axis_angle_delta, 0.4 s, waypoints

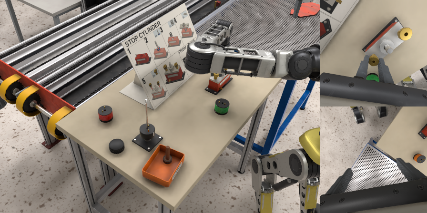R 402 -32 1092, 0 0 -100, 0 100 0, 110. L 331 357 891, 0 0 -100, -26 -97 0, 24. Base. Camera -681 773 1699, 72 -12 -68, -17 -99 0

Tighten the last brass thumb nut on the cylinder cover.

right position: 0.0 0.0 0.0
left position: 0.1 0.1 -0.1; rotation: -0.01 -0.22 -0.98 1.5; gripper: 0.0
base: 0.0 0.0 0.0
